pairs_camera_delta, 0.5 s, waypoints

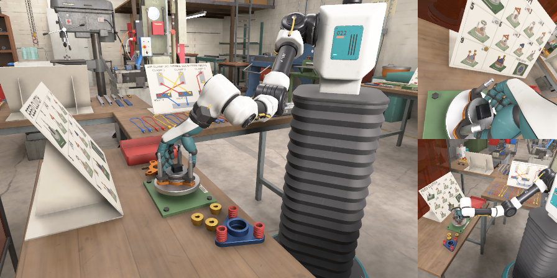R -81 75 709, -1 94 33, -98 -7 17, 49, tips 15 14 124, 21 80 125, 4 76 125, -12 72 122, -28 74 109. Base. Camera 373, 1 -95 -33

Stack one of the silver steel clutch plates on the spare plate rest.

position x=-1 y=-32 z=-11 rotation rx=-0.1 ry=-0.2 rz=+0.0 grip=-15 thumb thumb_x=+2 thumb_y=+23 thumb_z=-4 index index_x=-1 index_y=-16 index_z=-2 middle middle_x=+0 middle_y=-6 middle_z=-1 ring ring_x=+0 ring_y=-1 ring_z=+0 little little_x=+0 little_y=-1 little_z=+0 | base forward=+0 left=+0 turn_left=+0.0
